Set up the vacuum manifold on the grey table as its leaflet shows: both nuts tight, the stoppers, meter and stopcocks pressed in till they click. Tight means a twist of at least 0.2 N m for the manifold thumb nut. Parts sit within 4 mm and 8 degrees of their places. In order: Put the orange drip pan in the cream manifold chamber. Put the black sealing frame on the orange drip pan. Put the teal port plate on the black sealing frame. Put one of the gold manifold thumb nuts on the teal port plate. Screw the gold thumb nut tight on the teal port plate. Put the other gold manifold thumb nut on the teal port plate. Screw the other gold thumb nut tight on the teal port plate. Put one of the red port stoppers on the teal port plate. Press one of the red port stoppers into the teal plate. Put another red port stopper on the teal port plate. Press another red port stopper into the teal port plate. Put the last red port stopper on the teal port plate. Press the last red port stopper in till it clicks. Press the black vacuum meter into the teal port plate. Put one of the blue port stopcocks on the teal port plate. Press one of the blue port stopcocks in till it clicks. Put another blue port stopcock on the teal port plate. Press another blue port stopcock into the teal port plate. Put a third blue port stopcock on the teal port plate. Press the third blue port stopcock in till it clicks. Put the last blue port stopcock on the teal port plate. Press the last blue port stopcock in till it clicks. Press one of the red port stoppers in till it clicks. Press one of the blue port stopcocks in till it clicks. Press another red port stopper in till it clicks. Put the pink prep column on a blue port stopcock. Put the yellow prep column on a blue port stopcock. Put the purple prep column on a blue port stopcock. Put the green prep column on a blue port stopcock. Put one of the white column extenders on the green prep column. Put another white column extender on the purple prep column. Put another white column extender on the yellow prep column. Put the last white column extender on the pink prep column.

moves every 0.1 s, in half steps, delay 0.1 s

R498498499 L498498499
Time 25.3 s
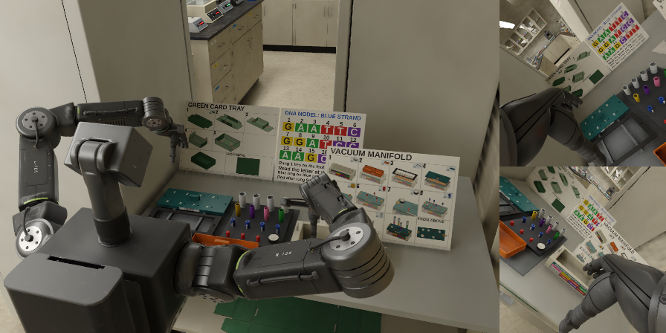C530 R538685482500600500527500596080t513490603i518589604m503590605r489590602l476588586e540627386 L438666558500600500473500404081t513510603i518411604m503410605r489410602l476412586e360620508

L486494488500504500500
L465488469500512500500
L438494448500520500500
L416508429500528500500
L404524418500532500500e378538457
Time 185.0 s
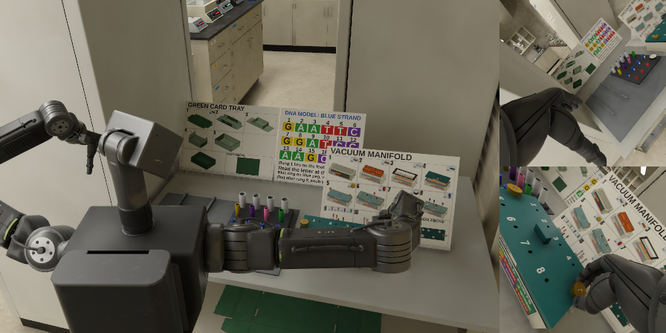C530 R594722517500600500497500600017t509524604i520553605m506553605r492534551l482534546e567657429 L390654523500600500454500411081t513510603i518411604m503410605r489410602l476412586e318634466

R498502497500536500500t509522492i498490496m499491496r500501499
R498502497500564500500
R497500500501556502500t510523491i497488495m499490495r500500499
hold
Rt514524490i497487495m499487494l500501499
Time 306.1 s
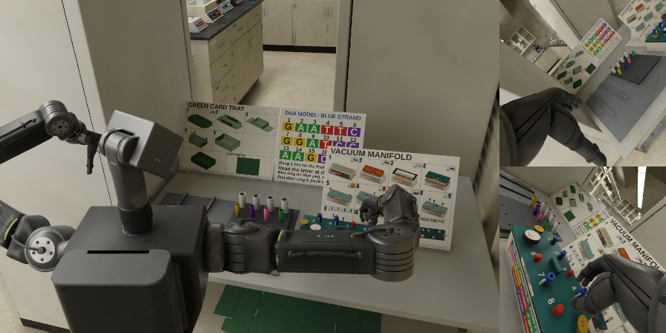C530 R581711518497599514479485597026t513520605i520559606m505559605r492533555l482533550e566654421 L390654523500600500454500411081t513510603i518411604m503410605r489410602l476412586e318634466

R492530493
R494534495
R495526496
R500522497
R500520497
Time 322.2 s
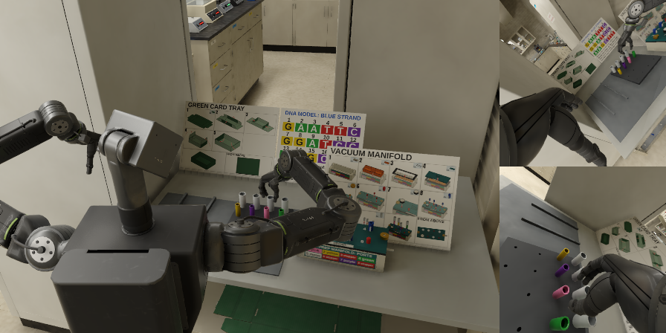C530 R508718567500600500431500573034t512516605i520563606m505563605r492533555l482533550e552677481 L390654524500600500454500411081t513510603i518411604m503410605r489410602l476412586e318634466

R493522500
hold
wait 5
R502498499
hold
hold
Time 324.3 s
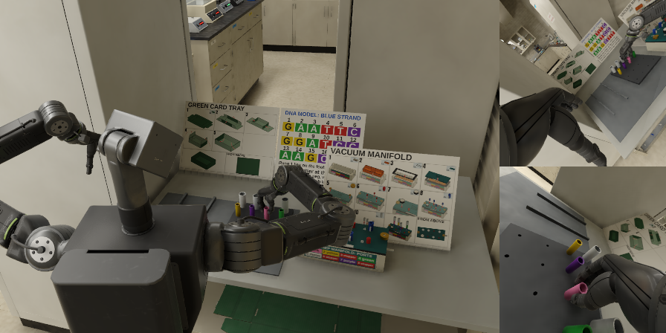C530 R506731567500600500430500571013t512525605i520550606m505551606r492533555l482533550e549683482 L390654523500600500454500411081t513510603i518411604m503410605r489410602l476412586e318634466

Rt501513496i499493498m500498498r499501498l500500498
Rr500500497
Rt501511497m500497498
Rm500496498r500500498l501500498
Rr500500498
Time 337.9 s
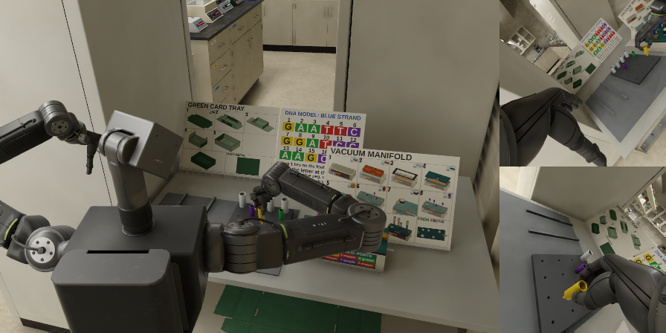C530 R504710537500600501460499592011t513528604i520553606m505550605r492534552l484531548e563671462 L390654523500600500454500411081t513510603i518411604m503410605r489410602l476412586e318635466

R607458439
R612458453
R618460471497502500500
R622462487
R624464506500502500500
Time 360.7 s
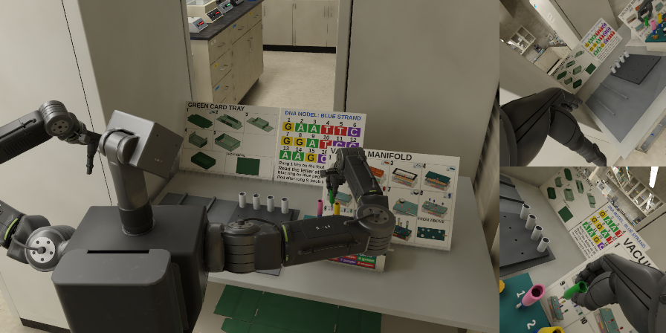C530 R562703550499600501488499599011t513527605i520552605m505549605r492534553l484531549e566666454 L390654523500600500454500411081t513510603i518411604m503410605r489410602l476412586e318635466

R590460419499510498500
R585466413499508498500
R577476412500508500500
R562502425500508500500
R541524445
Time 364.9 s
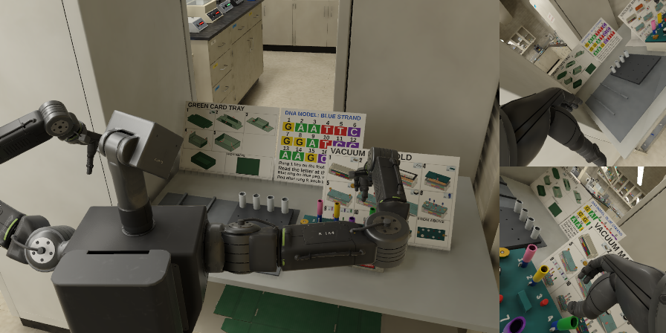C530 R576694536499600503493497600041t513512604i520566605m505566606r492534555l482532549e568659437 L390654523500600500454500411081t513510603i518411604m503410605r489410602l476412586e318634466

R396518578500490500500e493526579
R396526578500490500500e489524583
R396530578500490500500e483520585
R396534578499490498500e476524589
R398536577500490500500
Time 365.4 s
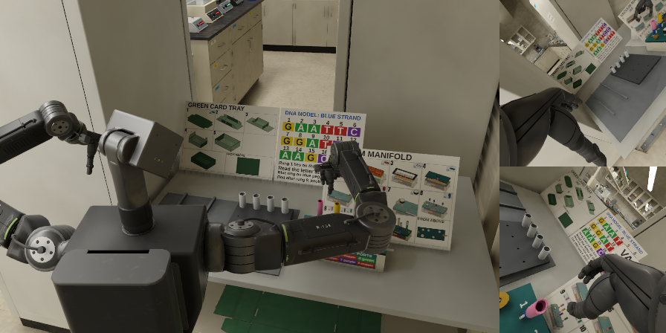C530 R553699554500600502486498599041t513512604i520566605m505566606r492534555l482533550e566665454 L390654523500600500454500411081t513510603i518411604m503410605r489410602l476412586e318634466

R400540576500490500500
R401544575500490500500
R402550572500490500500
R408558567500490500500
R429568552
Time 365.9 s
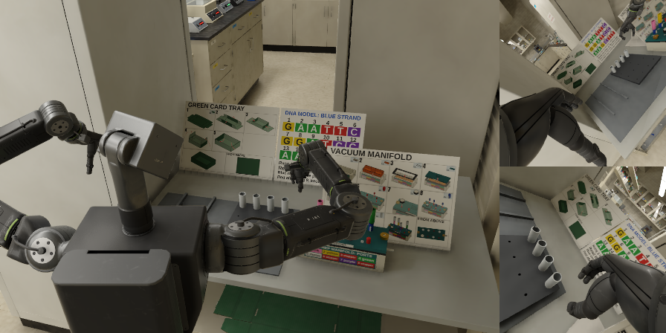C530 R531709571500600501478499597041t513512604i520566605m505566606r492534555l482533550e557671475 L390654523500600500454500411081t513510603i518411604m503410605r489410602l476412586e318635466

R453572534500496500500
R477552517
R491528504
hold
hold
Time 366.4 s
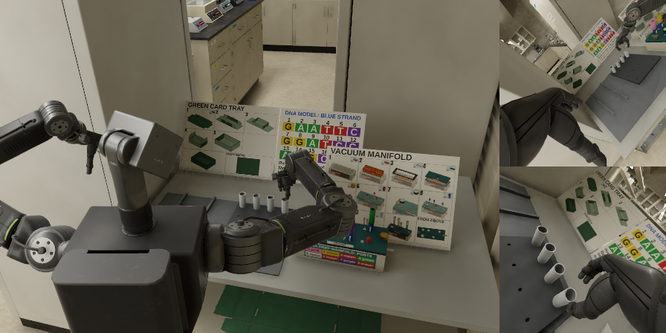C530 R522720578500600500475500597041t513512604i520566605m505566606r492534555l482533550e550677483 L390654524500600500454500411081t513510603i518411604m503410605r489410602l476412586e318635466

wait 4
R502498499
hold
hold
R500498497
hold
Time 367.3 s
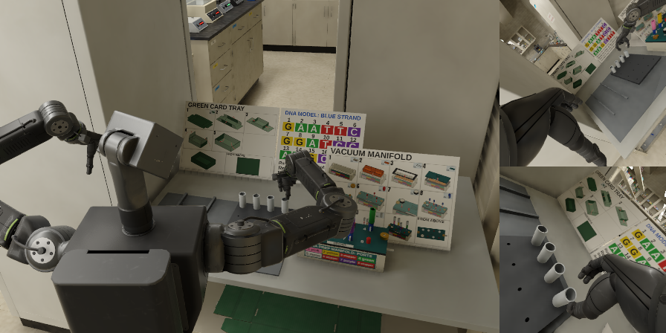C530 R523721578500600500475499597041t513512604i520566605m505566606r492534555l482533550e550677483 L390654523500600500454500411081t513510603i518411604m503410605r489410602l476412586e318635466

hold
R499520496t499505500i500495500m500494499
R498538494
R498548494t500505500i500495500m500495500
R499540496t500504500i500495500m500496500
R500524497t500504500i500496500m500496500
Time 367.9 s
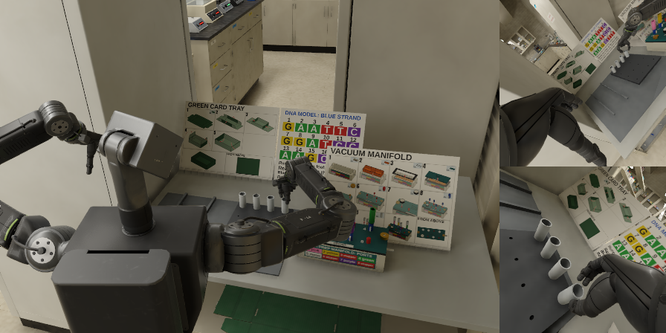C530 R523727577500600500475500597031t513517604i520561605m505560605r492534555l482533550e550679483 L390654523500600500454500411081t513510603i518411604m503410605r489410602l476412586e318635466

Ri500495500m500495500
Rt500503500i500495500m500496500
Rt500503500i500495500m500496500
Rt500504500i500495500m500495500
Rt500499500i501500500
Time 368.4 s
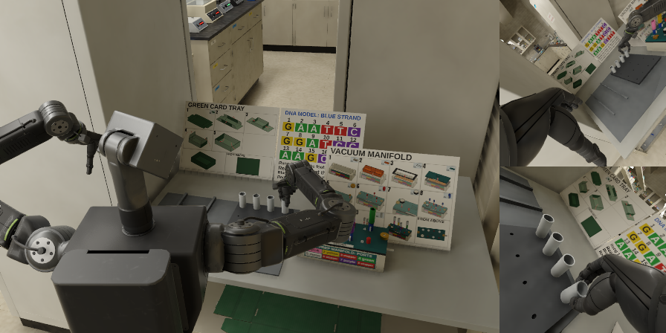C530 R523729577500600500475499597021t513520604i520554606m505554605r492534555l482533550e550680483 L390654523500600500454500411081t513510603i518411604m503410605r489410602l476412586e318635466

R499500498t500503499i500498499m500499499
Rt501509498i499497498m500499498r500500499l500500499
Rt501511498i499496499m500499499r500500497l500500498
Rt501509498m500498499l501500498
Rm500497499l501500498
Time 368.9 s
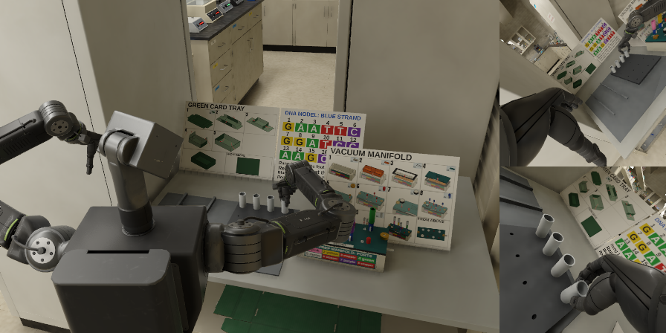C530 R523729577500600500475499597019t513521604i520554605m505553605r492534554l482533549e550680483 L390654523500600500454500411081t513510603i518411604m503410605r489410602l476412586e318635466

Rt500507499i499495499r500500498l502499499
hold
hold
Rl501499501
Rt501507498
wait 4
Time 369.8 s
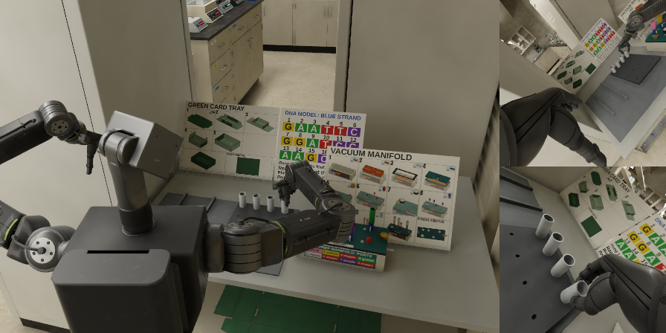C530 R522729578500600500475499597019t512522604i520554606m505553605r492534552l484531548e550680483 L390654523500600500454500411081t513510603i518411604m503410605r489410602l476412586e318635466

hold
R500482497
R500466497
R502450496
R506442491
R525430477500504500500
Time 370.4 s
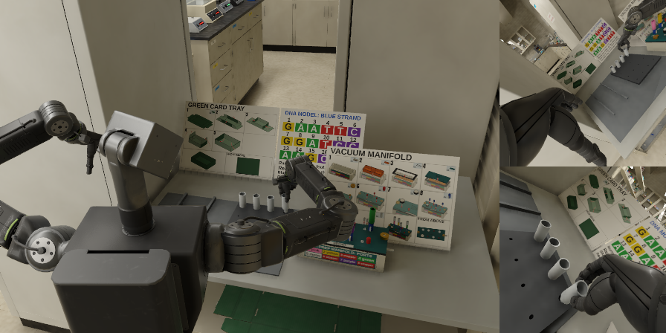C530 R523725577500600500475500597019t513522604i520554606m505553605r492534552l484531548e550679483 L390654524500600500454500411081t513510603i518411604m503410605r489410602l476412586e318635466

R546420461500508500500e533462464
R565416447500512500500
R574420438500514500500
R580426434498514501500
R582430433498514501500
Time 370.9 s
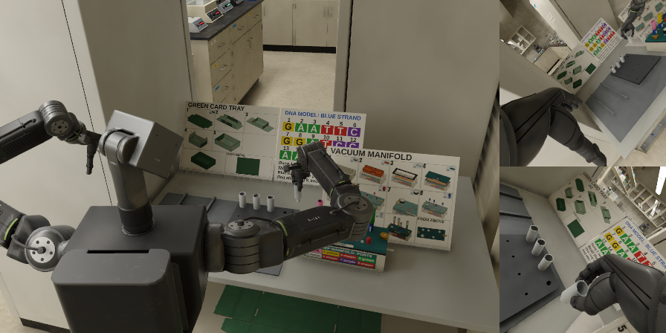C530 R535707568500600501483499598019t513522604i520554606m505553605r492534552l484531548e558671474 L390654523500600500454500411081t513510603i518411604m503410605r489410602l476412586e318635466

R584432431498514501500
R584434431499516498500
R585436430499516498500
R585436430500516500500
R587438429498514501500
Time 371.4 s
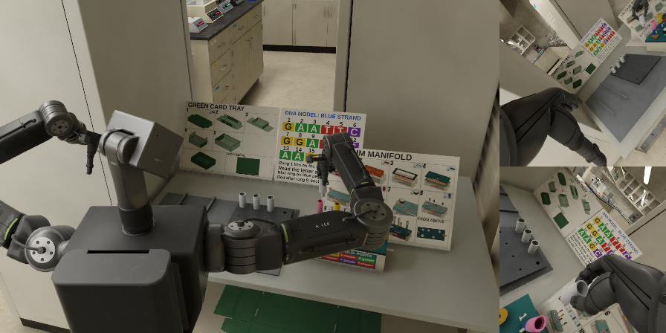C530 R554692553500600501495499600019t513522604i520554606m505553605r492534552l484531548e565665458 L390654523500600500454500411081t513510603i518411604m503410605r489410602l476412586e318635466

R588442428498516501500
R590446427497516500500
R590452427499516498500
R592464425500516500500
R590480427500516500500
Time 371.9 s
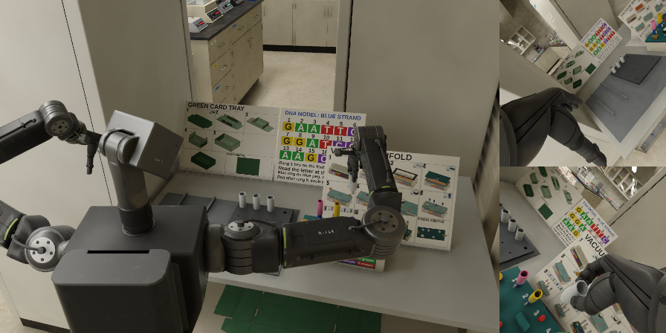C530 R574680537500600501507500600019t513522604i520554606m505553605r492534552l484531548e567660444 L390654523500600500454500411081t513510603i518411604m503410605r489410602l476412586e318635466

R569514442500514500500
R543540461
R520540480499504498500
hold
hold
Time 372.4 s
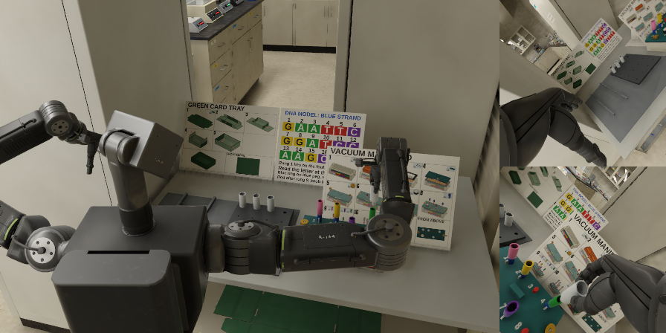C530 R586685527499600500514500599019t513522604i520554606m505553605r492534552l484531548e567658433 L390654523500600500454500411081t513510603i518411604m503410605r489410602l476412586e318634466

hold
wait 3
R496498498
hold
hold
hold
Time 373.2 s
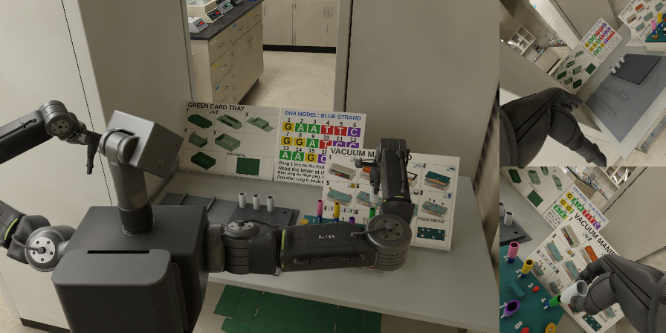C530 R586685527500600500514500599019t513522604i520554606m505553605r492534552l484531548e567658433 L390654523500600500454500411081t513510603i518411604m503410605r489410602l476412586e318634466

R501506502502500503500
R505512506503500508500
R504514505503500508500
R501512502
R499510498
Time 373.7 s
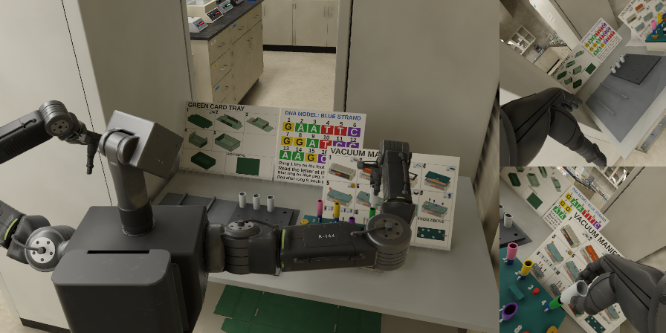C530 R587687528496600502514499599019t513522604i520554606m505553605r492534552l484531548e567658434 L390654523500600500454500411081t513510603i518411604m503410605r489410602l476412586e318634466

R499508498
R499506498
R499506498
R498506497
R498506497
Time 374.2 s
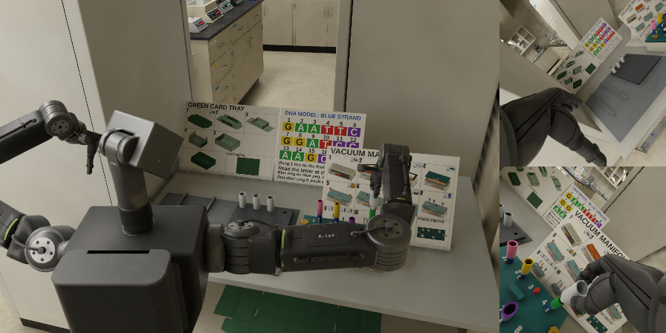C530 R587689528496600502514499599019t513522604i520554606m505553605r492534552l484531548e567658433 L390654523500600500454500411081t513510603i518411604m503410605r489410602l476412586e318634466

hold
hold
hold
R499502498
R499506498
R499510498
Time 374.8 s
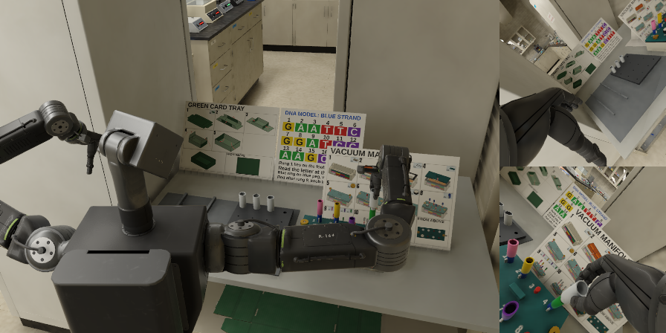C530 R587691528496600502514499599019t513522604i520554606m505553605r492534552l484531548e567658433 L390654523500600500454500411081t513510603i518411604m503410605r489410602l476412586e318634466

R499510498
hold
hold
hold
R498500497t501505499i499496499m500498499l500499501
R498502497t500502500i500499500m500499500l500500501
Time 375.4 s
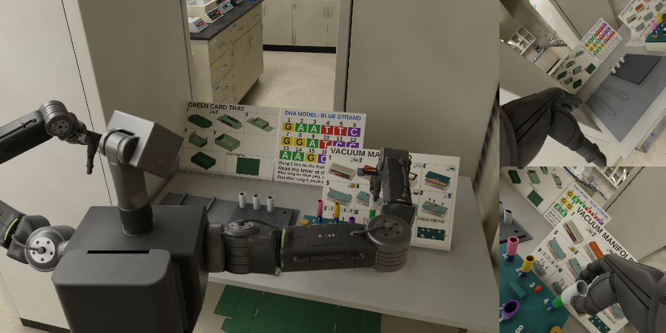C530 R587692528496600502514499599019t513522604i520554606m505553605r492534552l484531548e567658433 L390654523500600500454500411081t513510603i518411604m503410605r489410602l476412586e318634466

R499500498t500499500i500501500m500501500l500501500
R499496498t500499500i500501500m500502500l500501499
Rt500498500i500502500m500502500
R497492500t500498500i500503500m500503500
R496470501t500495500i500507500m500507500r500500501l501500501
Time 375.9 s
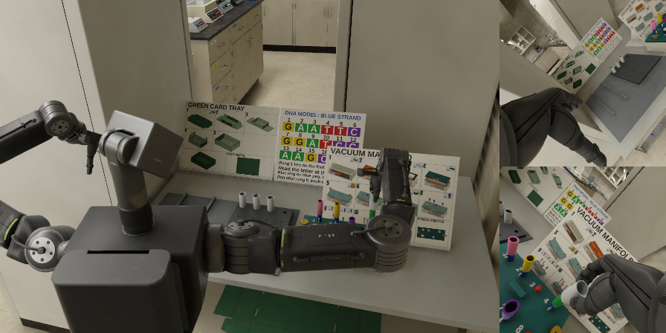C530 R587692528496600502514499599023t512520604i519555606m505555605r492534551l483532548e567658433 L390654523500600500454500411081t513510603i518411604m503410605r489410602l476412586e318634466

R488450504t500492500i500510500m500510500r500500502l500500501
R458456524500498500500t500494500r500500503l500501502
R425476547500494500500t500497500r500500502
R402502567500492497500r500500502
R396520571500490497500
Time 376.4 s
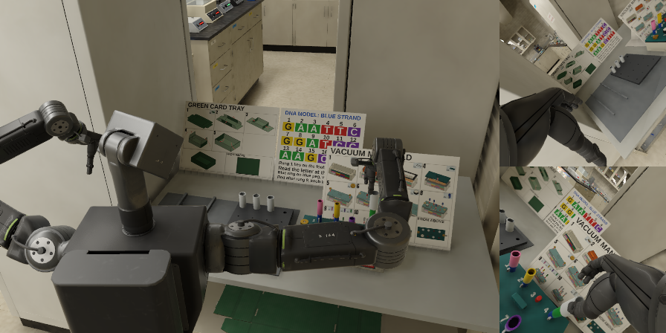C530 R581686532496600502513499599040t512513604i520566606m505565605r492534554l483532550e568659437 L390654523500600500454500411081t513510603i518411604m503410605r489410602l476412586e318634466

R395532570500490497500r500500501
R395538567500490500500e492518568
R395542567500492500500e489518570
R395542567500492500500e486516572
R396544568502492499500
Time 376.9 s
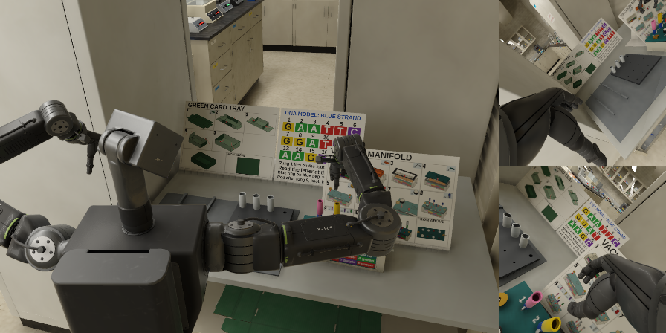C530 R558692548497600501506499600041t512512604i520566606m505566605r492534555l483532550e566663451 L390654523500600500454500411081t513510603i518411604m503410605r489410602l476412586e318634466

R398544567500492497500
R398546567500492497500
R400546566500492500500
R400548566500492500500
R400550566502490499500
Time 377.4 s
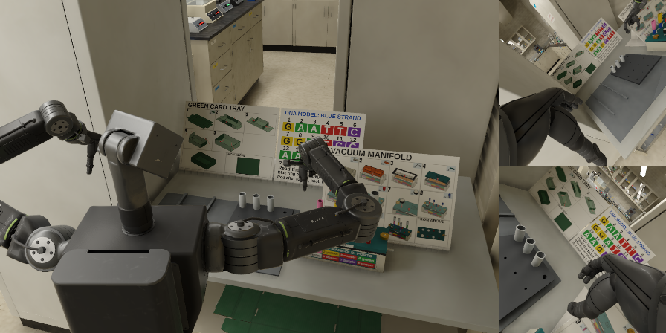C530 R535703564499600500500500600041t512512604i520566606m505566605r492534555l483532550e560668470 L390654524500600500454500411081t513510603i518411604m503410605r489410602l476412586e318634466

R400552566502492499500
R404554563502492499500
R422560550500494497500
R444560536
R471542518502498499500
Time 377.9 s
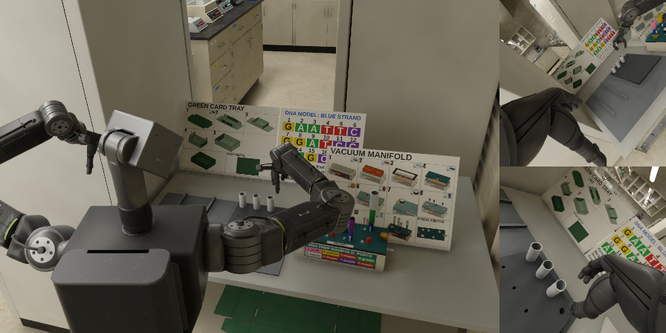C530 R514715579500600500493500600041t512512604i520566606m505566605r492534555l483532550e548675487 L390654524500600500454500411081t513510603i518411604m503410605r489410602l476412586e318634466

R489520505
hold
hold
hold
hold
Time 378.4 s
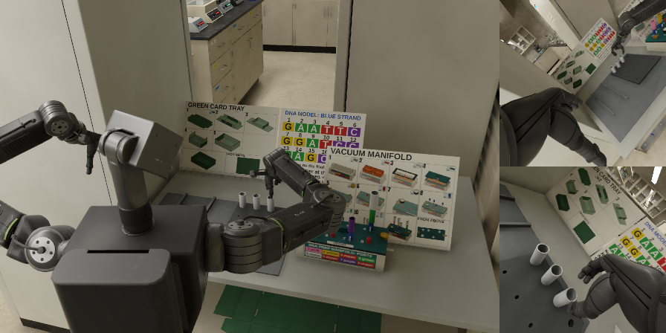C530 R510721581500600500492500600041t512512604i520566606m505566605r492534555l483532550e545678490 L390654523500600500454500411081t513510603i518411604m503410605r489410602l476412586e318635466

hold
R502500499
R503500498
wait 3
R499518498t500503500i500496499m500498500
R499538498t500505500i500494499m500496500e496510501
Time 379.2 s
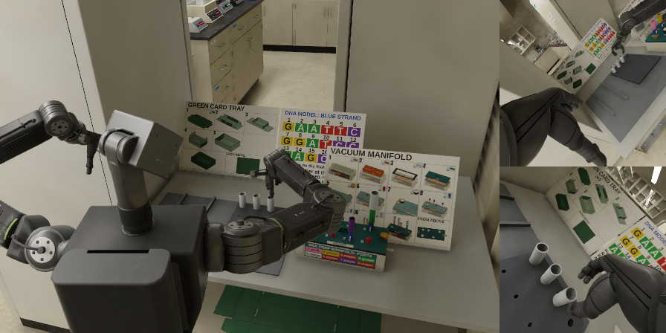C530 R510721581500600500492500600041t512512604i520566606m505566605r492534555l483532550e545678489 L390654523500600500454500411081t513510603i518411604m503410605r489410602l476412586e318635466

R498546497t500505500i500495500m500496500
R500540497t500504500i500496500m500496500
R500524497t500504500i500496500m500496500
Rt500504500i500495500m500496500
Rt500504500m500496500
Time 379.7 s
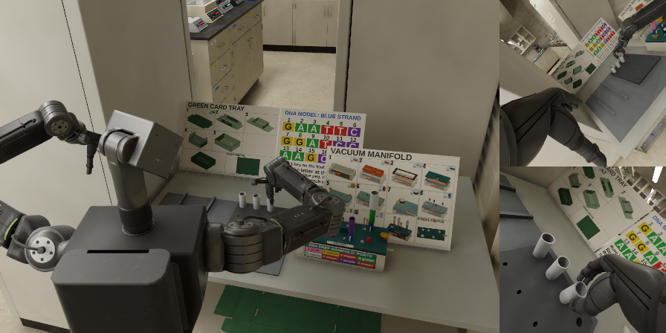C530 R510729581500600500492500600029t513518604i520559605m505560605r492534555l483532550e544680489 L390654524500600500454500411081t513510603i518411604m503410605r489410602l476412586e318635466

Rt500504500i500496500m500496500
Rt500504500i500495500m500496500
Rt500499500i501500500m500496500
Rt500499500i500501500m500496501
Rm500496501
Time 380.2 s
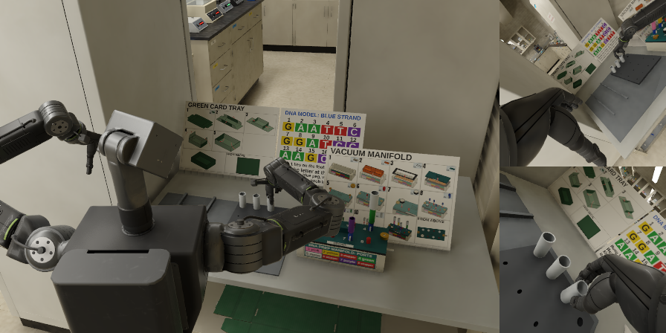C530 R510729581500600500492500600020t512521605i520555606m505554605r492534555l483532550e544681489 L390654523500600500454500411081t513510603i518411604m503410605r489410602l476412586e318635466

Rt500505499i500497499m500500499
Rt501510498i500495499m500499498r500500499l500501499
Rt501508498r500500498l500500498
Rl500500498
Rt501507499i499496499m500496499r500500498l500500498
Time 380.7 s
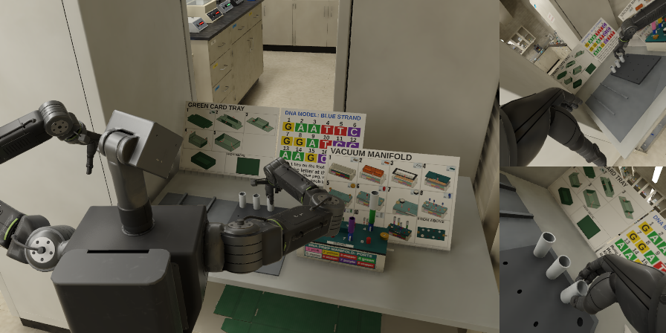C530 R510729581500600500492500600019t513523604i521554605m505554605r492534554l482533549e544681489 L390654523500600500454500411081t513510603i518411604m503410605r489410602l476412586e318635466

Rt501508499i499495499r500500498l500500498
Rr500500498
Rr500500498l501501498
Rt501508498r500500498
Rr500500498l501499501
Rl501499501
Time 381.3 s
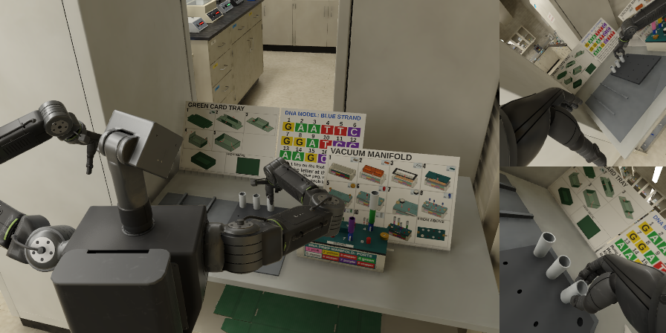C530 R510729581500600500492500600018t513523605i520554605m505553605r492534550l483533546e544681489 L390654523500600500454500411081t513510603i518411604m503410605r489410602l476412586e318635466

hold
Rl501499501
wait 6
R499482498
R500466497
R501450492
R506442481
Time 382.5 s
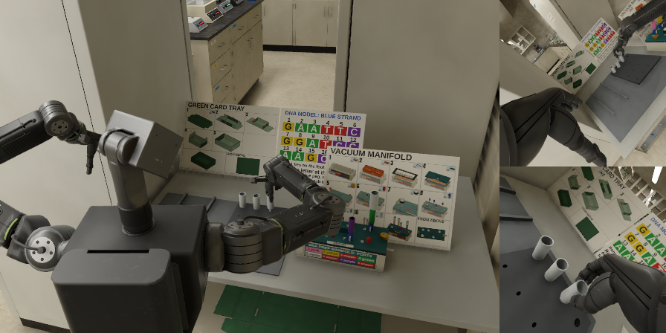C530 R510726581500600501492500600018t513523605i520554605m505553605r492533550l483532547e544680489 L390654524500600500454500411081t513510603i518411604m503410605r489410602l476412586e318635466

R516436454500498500500
R528432427500496500500
R539436404
R545440392498496501500
R548446390498496501500
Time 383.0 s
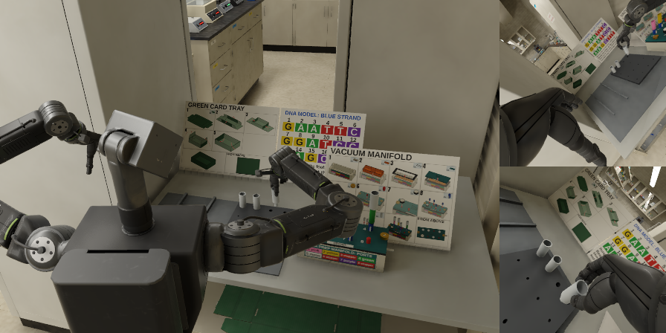C530 R515712568500600501491499600018t513523605i520554605m505553605r492533550l483532547e553674480 L390654523500600500454500411081t513510603i518411604m503410605r489410602l476412586e318635466

R554448391498496501500
R559450395497494500500
R563450397
R570452399497494500500
R575452403498494501500
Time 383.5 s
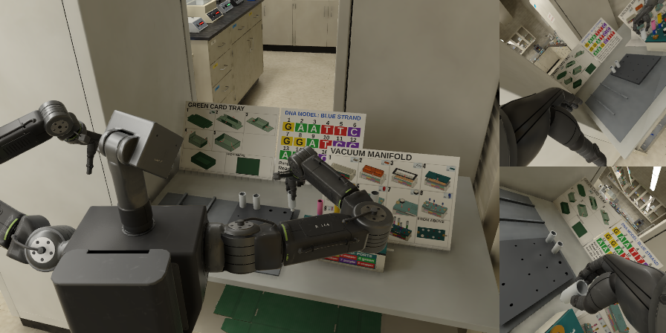C530 R528701545500600501488499599018t513523605i520554605m505553605r492533550l483532547e565667457 L390654523500600500454500411081t513510603i518411604m503410605r489410602l476412586e318635466

R581452408
R586450415498496501500
R592450423498494501500
R600450430e494482420
R607452439500494500500
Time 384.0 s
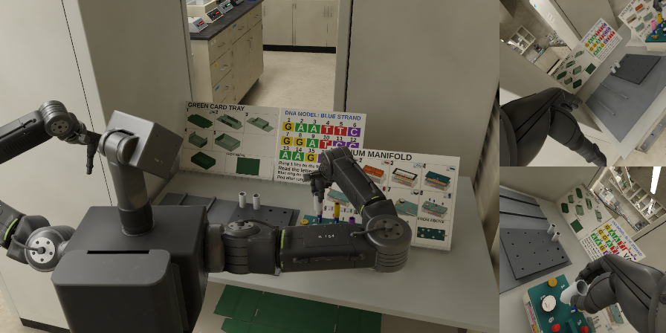C530 R545691527500600501484499599018t513523605i520554605m505553605r492533550l483532547e567658432 L390654523500600500454500411081t513510603i518411604m503410605r489410602l476412586e318635466

R607456446500494500500
R595476460
R573494474499496498500
R542504486499498498500
hold
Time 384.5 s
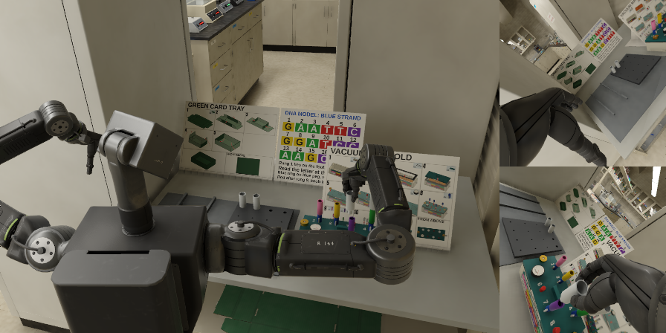C530 R568684516500600501480499598018t513523605i520554605m505553605r492533550l483532547e566656422 L390654523500600500454500411081t513510603i518411604m503410605r489410602l476412586e318635466

R505500496
hold
hold
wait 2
R496498498
R494498499
